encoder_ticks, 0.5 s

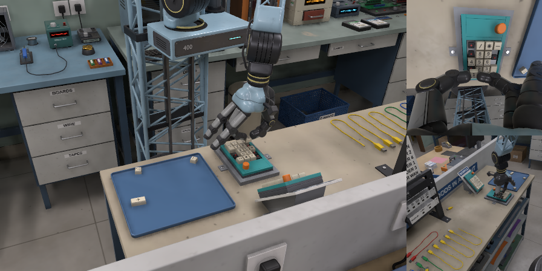R joints -22 38 -34 125 36 27 62, 576 -80 62, -1 -9 -100, -17 -98 9, 10, tips 0 -19 158, 30 120 161, 0 15 160, -30 116 164. Torso joints 563. Camera 1317 -691 686, -71 44 -55, 52 86 1
1792,2484,1659,3466,2455,2354,2748,10,0,-19,158,30,120,161,0,15,160,-30,116,164,563

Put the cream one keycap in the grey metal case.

1796,2485,1673,3469,2456,2342,2732,7,0,-18,157,30,120,160,0,13,159,-30,116,164,563
